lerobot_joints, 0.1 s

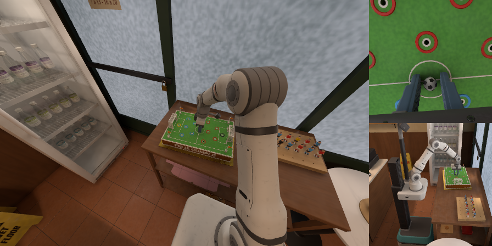R joints -32 34 101 0 46 116, 520 286 74, -1 0 -100, -100 -9 1, 27. Torso joints 527. Base. Camera -3 181 679, 64 26 -72, 38 -92 0
{"j1.pos": -31.7, "j2.pos": 33.6, "j3.pos": 100.8, "j4.pos": 0.5, "j5.pos": 45.9, "j6.pos": 116.0, "grip.pos": 24, "t1.pos": 526.9, "forward.pos": 0.0, "left.pos": 0.0, "turn_left.pos": 0.0}

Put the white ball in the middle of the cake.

{"j1.pos": -31.7, "j2.pos": 33.7, "j3.pos": 100.8, "j4.pos": 0.5, "j5.pos": 45.9, "j6.pos": 115.9, "grip.pos": 28, "t1.pos": 526.8, "forward.pos": 0.0, "left.pos": 0.0, "turn_left.pos": 0.0}
